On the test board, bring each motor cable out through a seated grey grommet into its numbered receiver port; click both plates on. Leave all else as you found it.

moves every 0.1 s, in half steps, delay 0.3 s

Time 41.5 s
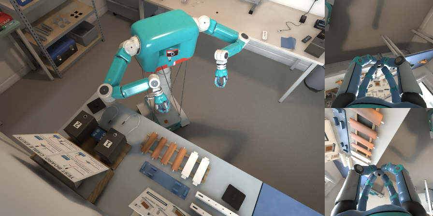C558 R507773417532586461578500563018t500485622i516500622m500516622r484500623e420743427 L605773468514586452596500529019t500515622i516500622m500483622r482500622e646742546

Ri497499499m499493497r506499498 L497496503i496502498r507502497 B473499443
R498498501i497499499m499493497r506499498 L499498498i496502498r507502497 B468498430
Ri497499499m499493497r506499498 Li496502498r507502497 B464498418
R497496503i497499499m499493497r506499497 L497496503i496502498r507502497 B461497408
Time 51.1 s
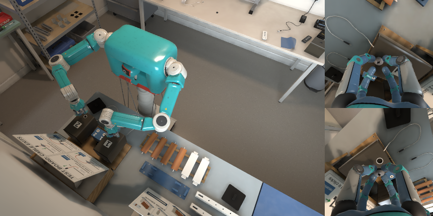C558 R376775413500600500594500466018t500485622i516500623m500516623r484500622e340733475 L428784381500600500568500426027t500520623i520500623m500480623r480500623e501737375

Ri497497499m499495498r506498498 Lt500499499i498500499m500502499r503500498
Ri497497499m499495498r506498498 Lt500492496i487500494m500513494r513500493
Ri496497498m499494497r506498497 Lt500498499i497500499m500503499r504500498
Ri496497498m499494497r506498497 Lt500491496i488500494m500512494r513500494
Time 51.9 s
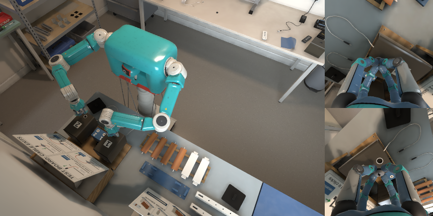C558 R376775413500600500594500466018t500485622i516500622m500516622r484500623e340733475 L428784381500600500568500426006t500510621i509500620m500491620r492500620e501738375

Ri496497499m499494498r506498498 Lt500499500i498500500m500502499r502500500
Ri496497499m499494498r506498498 Lt500502502i503500502m500497502r496500502
Ri496497499m499494498r506498498 L501500502t500501501
Ri496497498m499494497r506498497 L501508502
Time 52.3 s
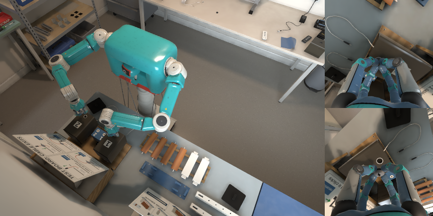C558 R376775413500600500594500466018t500485622i516500622m500516622r484500622e340733475 L428784381500600500568500426008t500511622i510500621m500490622r491500621e501738375

Ri496497498m499494497r506498497 L503514501
Ri496497498m499494497r506498497 L503516501
Ri497497499m499495498r506498497 L503518501
Ri497497499m499495498r506498497 L503526501
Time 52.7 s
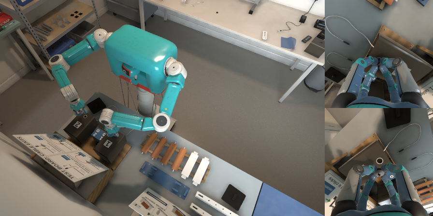C558 R376775413500600500594500466018t500485622i516500622m500516623r484500623e340733475 L428785381500600500568500427012t500513623i512500623m500488623r488500623e501738375

Ri497497499m499495498r506498497 L502528499
Ri496497498m499494497r506498497 L504526500
Ri496497498m499494497r506498497 Lm500501500r498500502
Ri496497498m499494497r506498497 Lr498500503
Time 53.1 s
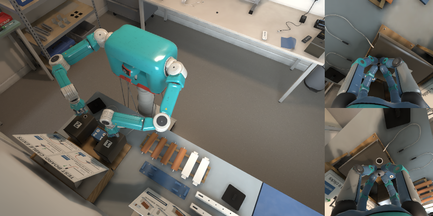C558 R376775413500600500594500466018t500485622i516500622m500516622r484500622e340733475 L427786381498600499568501426012t500513623i513500623m500487623r488500622e501739376

Ri497497499m499495498r506498498
R500508500i497497499m499495498r506498498 L505514502t500510500i509500500m500492500r487500503
R500528500i497497499m499495498r506498498 L505498502t500512500i511500500m500490500r485500504
R499542503i496497498m499495498r506498497 L505478502t500510500i512500500m500489500r483500504
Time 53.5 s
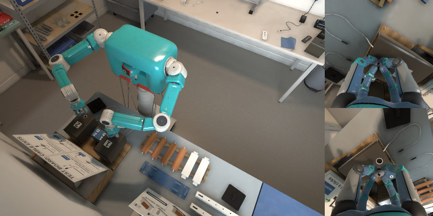C558 R376775413500600500594500466018t500485622i516500622m500516622r484500622e340733475 L427787381498600499568501426013t500513623i513500623m500486623r488500621e501739376

R500542504i496497498m499494498r506498497 L503458501i506500500m500492500r492500501
R501534504i496497498m499494498r506498497 L501452502t500499500i501500500m500498500r500500499
R501524502i497497499m499494498r506498497 L501458502i498500500m500501500r504500498
R501518502i497497499m499494498r506498498 L500472500m500502500
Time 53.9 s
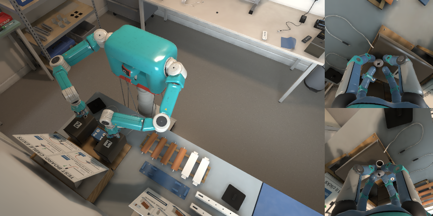C558 R376781413500600500594500466018t500485622i516500622m500516622r484500623e340736476 L428785381499600500568500427031t500523623i522500623m500479623r477500625e501738375

R501512502i497497499m499494497r506498497 L500486500m500502500
R501506502i496497498m499494497r506498497
R501502502i496497498m499494497r506498497
Ri496497499m499495498r506498498
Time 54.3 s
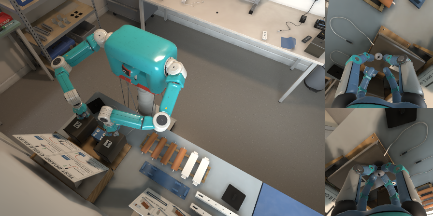C558 R376787414500600500594500466018t500485622i516500622m500516623r484500622e341739477 L428778381499600500568500427032t500522623i523500623m500477623r477500623e501734375

Ri497497499m499495498r506498498
Ri497497499m499495498r506498498
Ri496497498m499494497r506498497
Ri496497498m499494497r506498497
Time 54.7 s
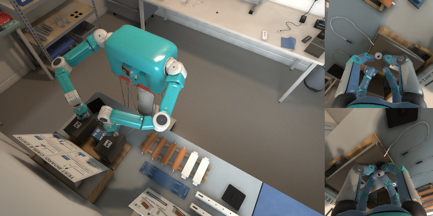C558 R376789414500600500594500466018t500485622i516500622m500516622r484500622e341740477 L428777381500600500568500427030t500522623i522500623m500478623r478500623e500734375

Ri496497498m499494497r506498497 L500498504
Ri497497499m499495498r506498498
Ri497497499m499495498r506498498
Ri497497499m499495498r506498498
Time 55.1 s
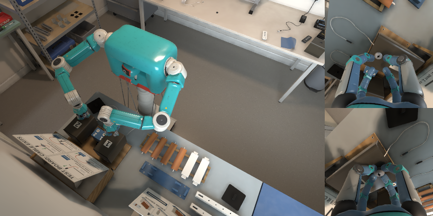C558 R376789414500600500594500466018t500485622i516500622m500516622r484500622e341740477 L428777381500600500568500427030t500522623i522500623m500478623r478500623e500734375

Ri496497498m499494498r506498497
Rt500502499i497498499m499496498r504498498
Rt500501500i499499500m500499500r501499500
Rt500499500i501500500m500501500r499500500
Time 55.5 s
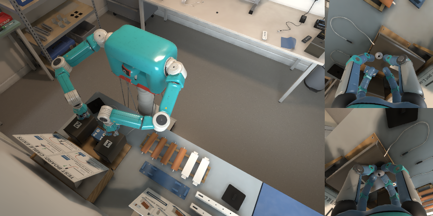C558 R376789414500600500594500466018t500485622i516500622m500516622r484500623e341740477 L428777381500600500568500426030t500522623i522500623m500478623r478500623e500734375

Rt500498500i502500500m500502500r498500500
Rt500497500i503500500m500503500r497500500
hold
Rt500498500
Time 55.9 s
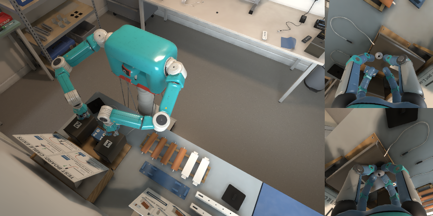C558 R376788414500600500594500466019t500485623i516500623m500517623r484500623e341740477 L428777381500600500568500426030t500522623i522500623m500478623r478500623e500734375

Ri502500500
Rt500499500i502500500r498500500
hold
Rm500502500
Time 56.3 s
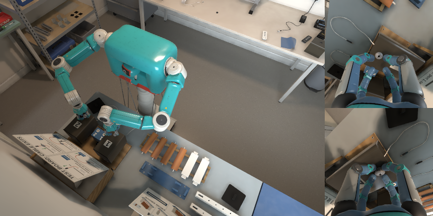C558 R376789414500600500594500466023t500482622i518500622m500519622r482500622e341740477 L428777381500600500568500427030t500522623i522500623m500478623r478500623e500734375

R501492502i500500501r500500501
R501486502i499500500
R500482500t500499500m500499500r500500501
R503484501i501500500m500499501
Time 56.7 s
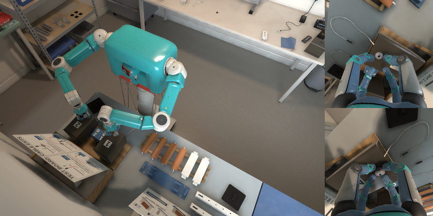C558 R376789414500600500594500466025t500481622i520500622m500520622r480500622e341740477 L428777381500600500568500427030t500522623i522500623m500478623r478500623e500734375

Rt500499501r499500500
R501494502t500499501m500500501
hold
hold
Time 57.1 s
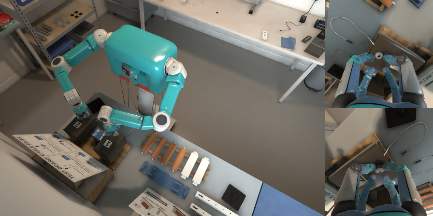C558 R376786414500600500594500466026t500481622i520500622m500520623r480500623e341739477 L428777381500600500568500427030t500522623i522500623m500478623r478500623e500734375

Rt500504500i497500501m500495500r505500500
Rt500505500i496500501m500494500
Rt500505500r506500500
Rt500505500i494500500m500495500r505500500
Rt500503499i494500498m500494498r505500498
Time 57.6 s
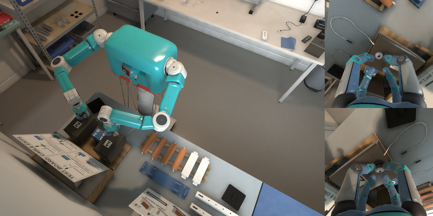C558 R376786414500600500594500466024t500481623i520500623m500519624r481500624e341738477 L428777381500600500568500427030t500522623i522500623m500478623r478500623e500734375

Rt500510495i485500492m500485492r515500492
Rt500501500i498500500m500499500r501500500
hold
R501498502
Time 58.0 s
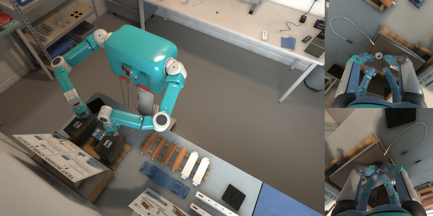C558 R376786414500600500594500466011t500487623i514500623m500512623r487500623e341738477 L428777381500600500568500427030t500522623i522500623m500478623r478500623e500734375

R501504502i502500501m500503501
R501512502
R503516501
R501518502
